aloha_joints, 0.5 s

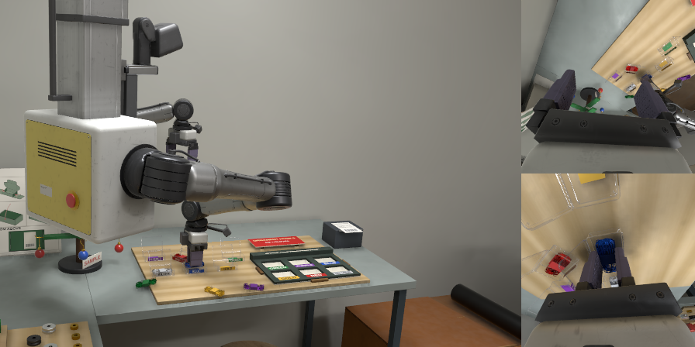R joints 79 10 -110 98 75 -70 -58, 423 31 809, 0 0 -100, -50 -87 1, 24. L joints 86 43 -72 87 87 -105 44, 585 272 1085, 0 0 -100, 0 -100 0, 94. Torso joints 327. Base. Camera -846 -1172 1493, 78 59 -22, 61 -79 7
[1.509, 0.745, -1.265, 1.521, 1.510, -1.832, 0.762, 1.00, 1.378, 0.177, -1.928, 1.706, 1.317, -1.222, -1.009, 0.25, 0.327, 0.000, 0.000, 0.000]

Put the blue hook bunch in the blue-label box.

[1.509, 0.745, -1.265, 1.521, 1.510, -1.832, 0.762, 1.00, 1.359, 0.174, -1.938, 1.688, 1.302, -1.209, -1.015, 0.41, 0.327, 0.000, 0.000, 0.000]
